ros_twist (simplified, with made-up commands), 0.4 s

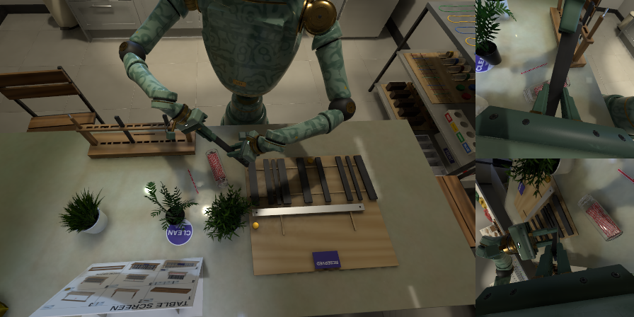R 466 2 275, -4 70 -71, 7 -71 -70, 10. L 453 77 200, 5 -73 -68, -100 -8 0, 23. Base. Camera 899 243 1013, -46 -14 -88, -34 94 2

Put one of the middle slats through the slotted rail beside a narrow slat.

right_twist: {linear: {x: -0.001, y: 0.000, z: -0.001}, angular: {x: 0.00, y: 0.00, z: 0.00}}
right_gripper: {position: 0.000}
left_twist: {linear: {x: -0.001, y: -0.001, z: 0.000}, angular: {x: 0.01, y: 0.00, z: -0.01}}
left_gripper: {position: 0.037}
cmd_vel: {linear: {x: 0.000, y: 0.000}, angular: {z: 0.000}}
